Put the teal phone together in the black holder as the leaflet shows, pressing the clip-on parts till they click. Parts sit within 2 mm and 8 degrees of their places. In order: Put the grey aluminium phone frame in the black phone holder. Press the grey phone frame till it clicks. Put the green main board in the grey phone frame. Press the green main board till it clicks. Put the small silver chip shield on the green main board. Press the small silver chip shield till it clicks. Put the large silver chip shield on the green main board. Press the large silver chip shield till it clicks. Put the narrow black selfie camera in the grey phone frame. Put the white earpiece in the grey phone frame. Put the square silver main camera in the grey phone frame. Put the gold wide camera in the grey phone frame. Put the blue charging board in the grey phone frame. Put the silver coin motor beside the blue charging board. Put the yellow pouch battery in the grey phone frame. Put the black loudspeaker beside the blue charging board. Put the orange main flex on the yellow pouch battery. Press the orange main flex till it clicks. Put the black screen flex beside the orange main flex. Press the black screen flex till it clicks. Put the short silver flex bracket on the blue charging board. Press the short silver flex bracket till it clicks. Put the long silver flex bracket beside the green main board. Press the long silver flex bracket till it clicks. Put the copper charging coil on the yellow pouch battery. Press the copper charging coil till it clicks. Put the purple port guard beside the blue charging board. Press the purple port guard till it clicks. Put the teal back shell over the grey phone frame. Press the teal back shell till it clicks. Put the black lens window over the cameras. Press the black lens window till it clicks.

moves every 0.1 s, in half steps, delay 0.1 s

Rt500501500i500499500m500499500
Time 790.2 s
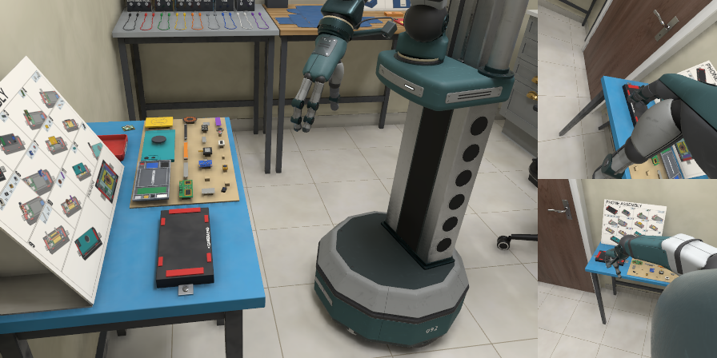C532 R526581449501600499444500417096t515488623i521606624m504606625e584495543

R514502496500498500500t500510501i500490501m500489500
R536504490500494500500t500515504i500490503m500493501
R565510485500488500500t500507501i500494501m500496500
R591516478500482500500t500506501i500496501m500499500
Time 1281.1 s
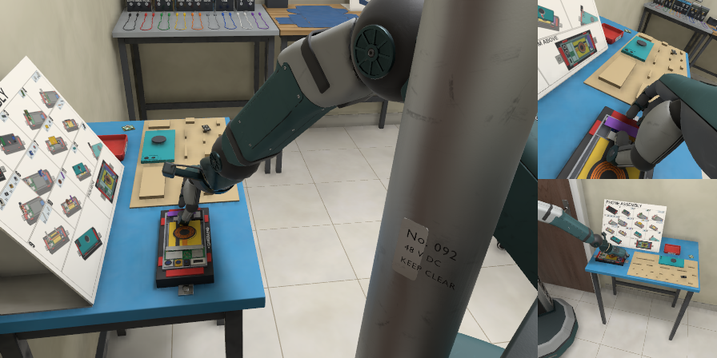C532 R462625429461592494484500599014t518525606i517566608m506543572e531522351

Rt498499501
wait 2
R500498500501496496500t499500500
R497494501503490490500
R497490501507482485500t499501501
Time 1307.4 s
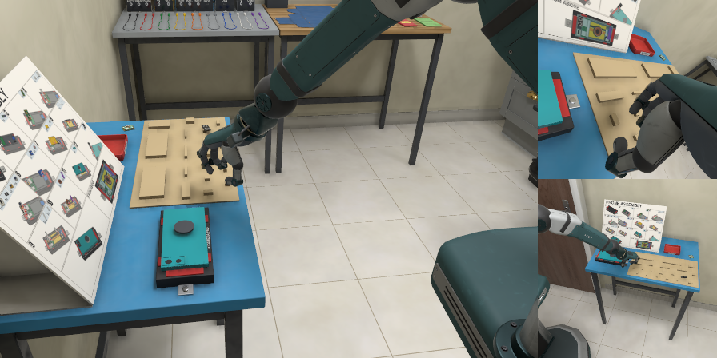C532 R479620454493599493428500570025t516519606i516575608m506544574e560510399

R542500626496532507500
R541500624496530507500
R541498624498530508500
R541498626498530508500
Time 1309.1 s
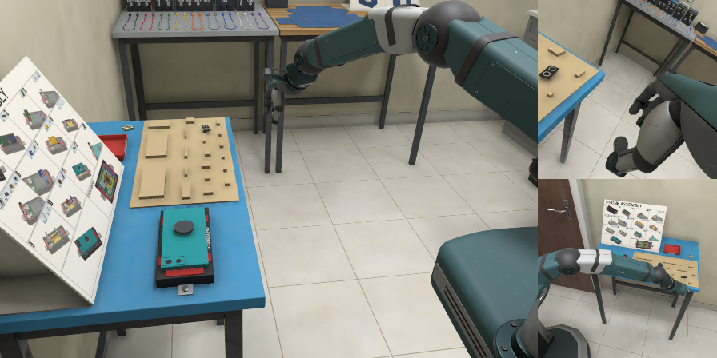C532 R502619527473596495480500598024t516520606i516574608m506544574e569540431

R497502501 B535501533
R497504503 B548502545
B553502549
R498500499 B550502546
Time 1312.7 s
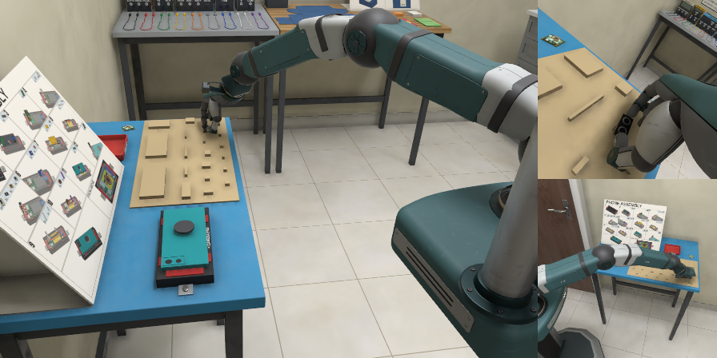C532 R461630530475596489460500592016t517524607i517568608m506544569e546547452

R491456455500494500500
R482472417500490500500
R476486388500486500500
R473494377498484499500
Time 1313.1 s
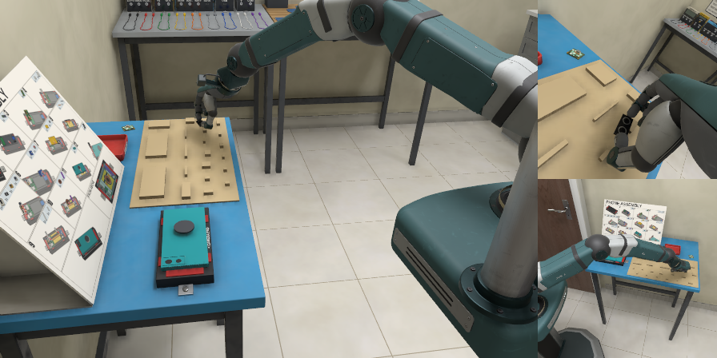C532 R459622519475596488456499590016t517524607i517568608m506544569e546536447

R473498370498482499500
R472498368499480497500
R472496368500480500500
R474498366500480500500
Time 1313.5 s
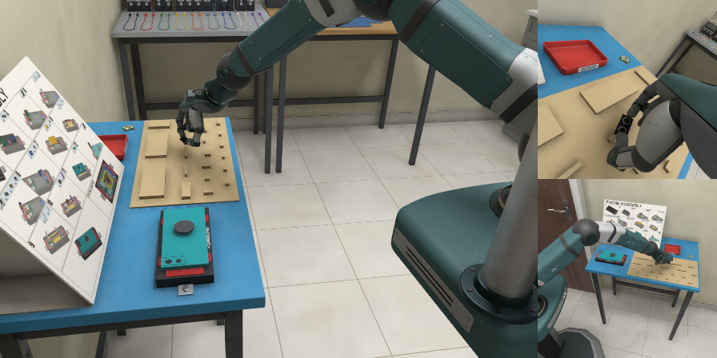C532 R453621492477596485444500583016t517524607i517568608m506544569e544524436

R488498364498482499500
R500498364498482499500
R509496364498480499500
R511496363498480499500
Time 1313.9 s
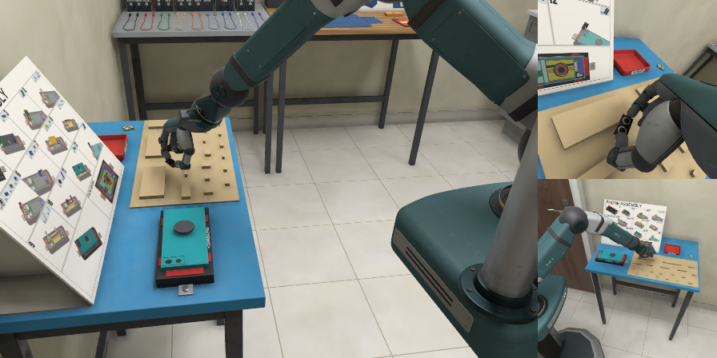C532 R452621464479596482433499574016t517524607i517568608m506544569e543515424

R511498363498480499500
R513498364498478499500
R523498367500478500500
R532498370498478499500
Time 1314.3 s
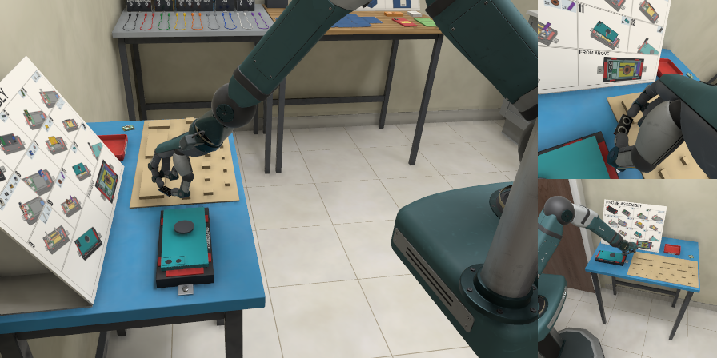C532 R455620436482596479423499563016t517524607i517568608m506544569e545507413

R542498371498478499500
R550496373498478499500
R553496376498478499500
R552498380498478499500
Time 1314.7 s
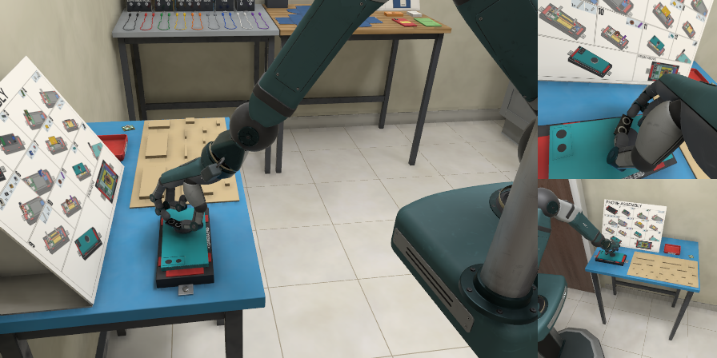C532 R464620410485596477414499551016t517524607i517568608m506544569e550501402

R542498398499480497500
R531498422499484497500
R516500455
R506500481
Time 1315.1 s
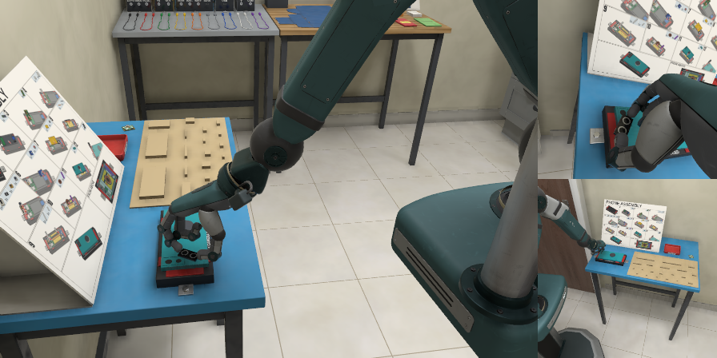C532 R472619391489596475408500539016t517524607i517568608m506544569e554497394

hold
hold
hold
hold
B503500500
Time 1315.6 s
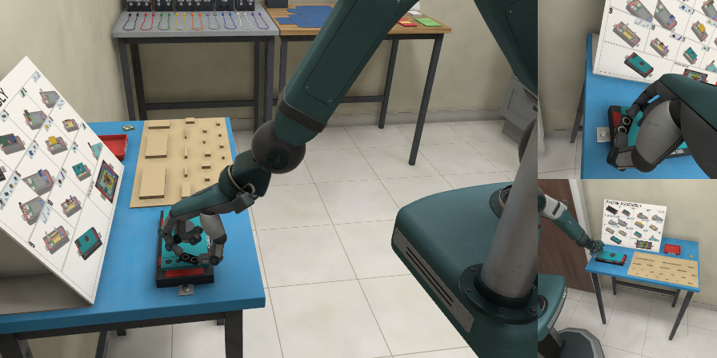C532 R473619390489596474408500539016t517524607i517568608m506544569e555496394

B510500499
B522500496
B533500491
B544499486
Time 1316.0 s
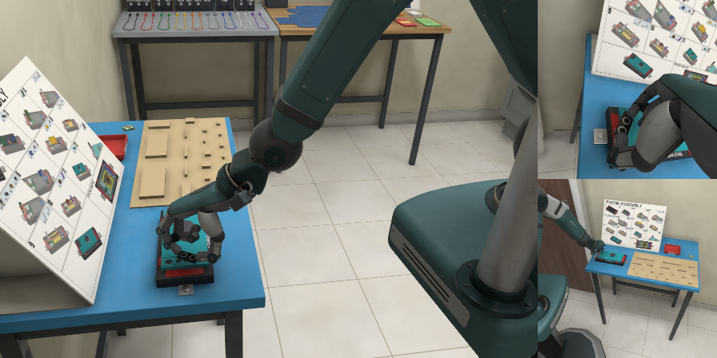C532 R471619392490596474407500538016t517524607i517568608m506544569e553496397

B552499485
B559498486
B564498486
B567498487
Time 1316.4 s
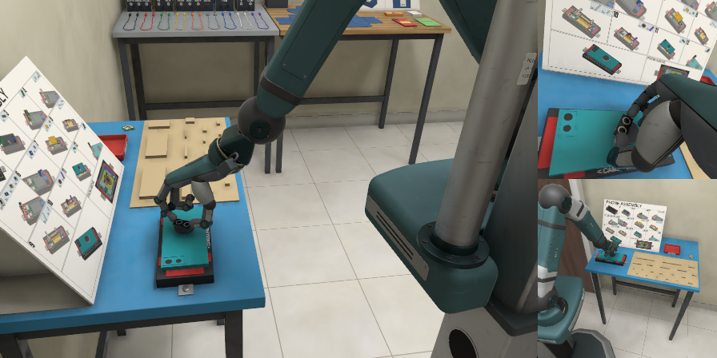C532 R465619416489596474408500540016t517524607i517568608m506544569e547496419

B568498488
B566498489
Rt499501499i501496498 B562498491
R501498498 B557498493
